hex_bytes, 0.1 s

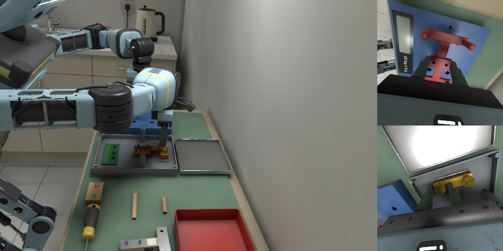R -37 524 964, 0 100 1, 5 1 -100, 36. L -148 476 1190, 1 100 0, 99 -1 12, 50. Base. Camera 1393, 4 43 90, 100 -9 0

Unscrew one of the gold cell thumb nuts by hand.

7FC8037FE801800AD3ACE800800800800800800A3A800800800
